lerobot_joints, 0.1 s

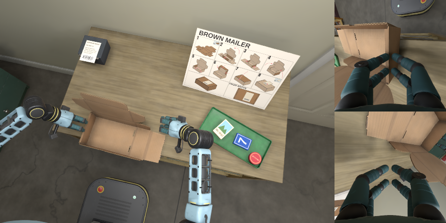R joints 23 46 -20 84 87 -69 -100, 542 -256 947, 30 63 -71, -33 77 55, 5, tips 19 -10 131, 19 10 131, -19 11 131, -19 -10 131. L joints 32 36 -45 95 69 -79 -55, 460 104 900, -1 -46 -89, 4 89 -46, 3, tips 18 10 131, 19 -9 130, -19 -10 130, -19 10 131. Torso joints 784. Base. Camera 342 -309 1840, 27 6 -96, 21 -98 0
{"right_j1.pos": 22.6, "right_j2.pos": 46.0, "right_j3.pos": -20.1, "right_j4.pos": 84.5, "right_j5.pos": 87.1, "right_j6.pos": -69.1, "right_j7.pos": -99.6, "right_grip.pos": 4, "right_thumb_x.pos": 18.6, "right_thumb_y.pos": -10.5, "right_thumb_z.pos": 131.0, "right_index_x.pos": 18.6, "right_index_y.pos": 10.4, "right_index_z.pos": 130.8, "right_middle_x.pos": -18.6, "right_middle_y.pos": 10.8, "right_middle_z.pos": 130.7, "right_ring_x.pos": -18.6, "right_ring_y.pos": -10.3, "right_ring_z.pos": 131.1, "left_j1.pos": 32.5, "left_j2.pos": 35.8, "left_j3.pos": -44.9, "left_j4.pos": 95.3, "left_j5.pos": 69.0, "left_j6.pos": -78.9, "left_j7.pos": -54.8, "left_grip.pos": 3, "left_thumb_x.pos": 18.5, "left_thumb_y.pos": 10.3, "left_thumb_z.pos": 131.3, "left_index_x.pos": 18.6, "left_index_y.pos": -9.4, "left_index_z.pos": 129.8, "left_middle_x.pos": -18.6, "left_middle_y.pos": -9.5, "left_middle_z.pos": 130.1, "left_ring_x.pos": -18.6, "left_ring_y.pos": 9.5, "left_ring_z.pos": 130.8, "t1.pos": 784.2, "forward.pos": 0.0, "left.pos": 0.0, "turn_left.pos": 0.0}

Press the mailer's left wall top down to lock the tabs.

{"right_j1.pos": 21.7, "right_j2.pos": 42.1, "right_j3.pos": -20.0, "right_j4.pos": 78.8, "right_j5.pos": 88.5, "right_j6.pos": -66.8, "right_j7.pos": -93.4, "right_grip.pos": 5, "right_thumb_x.pos": 18.5, "right_thumb_y.pos": -11.3, "right_thumb_z.pos": 131.2, "right_index_x.pos": 18.6, "right_index_y.pos": 11.0, "right_index_z.pos": 130.8, "right_middle_x.pos": -18.6, "right_middle_y.pos": 10.7, "right_middle_z.pos": 130.8, "right_ring_x.pos": -18.6, "right_ring_y.pos": -10.8, "right_ring_z.pos": 130.9, "left_j1.pos": 32.1, "left_j2.pos": 35.0, "left_j3.pos": -45.8, "left_j4.pos": 93.4, "left_j5.pos": 68.0, "left_j6.pos": -77.8, "left_j7.pos": -55.6, "left_grip.pos": 4, "left_thumb_x.pos": 18.5, "left_thumb_y.pos": 10.2, "left_thumb_z.pos": 131.4, "left_index_x.pos": 18.6, "left_index_y.pos": -11.4, "left_index_z.pos": 131.8, "left_middle_x.pos": -18.6, "left_middle_y.pos": -10.8, "left_middle_z.pos": 132.0, "left_ring_x.pos": -18.6, "left_ring_y.pos": 10.0, "left_ring_z.pos": 130.4, "t1.pos": 783.3, "forward.pos": 0.1, "left.pos": -0.1, "turn_left.pos": 0.0}
